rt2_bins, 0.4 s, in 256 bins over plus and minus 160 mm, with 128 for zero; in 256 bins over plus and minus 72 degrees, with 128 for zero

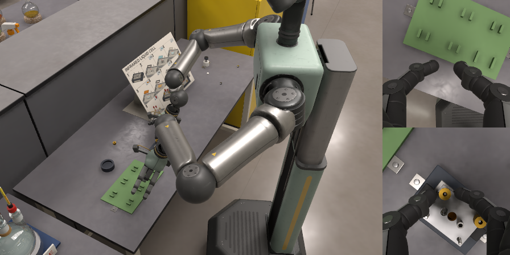R 516 -66 62, 41 14 -90, 34 -94 1, 22, tips 0 -21 145, 23 95 136, 0 18 147, -23 92 137. L 518 196 132, 45 -4 -89, -9 -100 0, 17, tips 0 18 145, 23 -102 129, 0 -17 146, -23 -102 129. Base. Camera 283 1030 1146, 6 -74 -67, -100 -8 0

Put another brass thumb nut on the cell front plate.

0 128 128 129 128 128 128 211 128 128 128 128 131 126 128 128 128 128 133 124 128 128 128 128 128 128 219 128 128 128 128 128 128 128 128 128 128 128 128 128 128 128
